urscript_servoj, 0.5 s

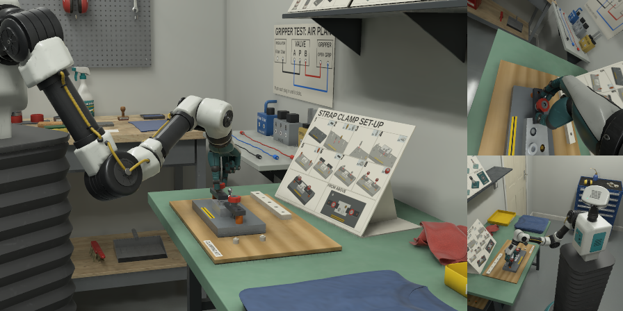R joints 14 20 105 35 -84 -20, 490 -282 93, 0 -1 -100, 88 47 -1, 36, tips 15 21 125, 24 72 126, 6 72 126, -10 40 66, -22 39 59. Torso joints 437. Base. Camera -741 -1287 481, 77 60 -19, 61 -79 0
servoj([0.2383, 0.3556, 1.8403, 0.6055, -1.4584, -0.3433])
rq_move(159)
set_thumb([0.015, 0.021, 0.125])
set_index([0.024, 0.072, 0.126])
set_middle([0.006, 0.072, 0.126])
set_ring([-0.010, 0.040, 0.066])
set_little([-0.022, 0.039, 0.059])
set_torso([0.437])
set_base([0.000, 0.000, 0.0000])

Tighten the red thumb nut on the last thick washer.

servoj([0.4803, 0.4138, 1.5135, 1.0398, -1.7747, -1.1235])
rq_move(193)
set_thumb([0.015, 0.027, 0.125])
set_index([0.024, 0.065, 0.126])
set_middle([0.006, 0.065, 0.126])
set_little([-0.021, 0.039, 0.060])
set_base([0.000, 0.000, -0.0002])
